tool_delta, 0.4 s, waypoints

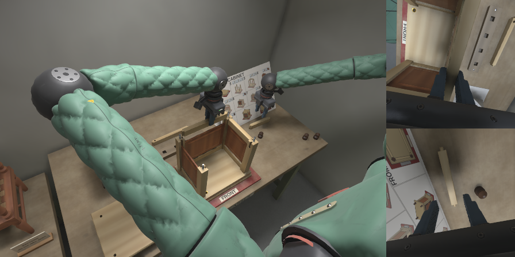R 388 886 933, 0 100 0, 48 0 -88, 46. L 77 697 680, -4 100 -3, -53 0 84, 17. Base. Camera 998, 1 74 67, 100 -1 0

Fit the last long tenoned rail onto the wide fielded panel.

L498501508500501500483
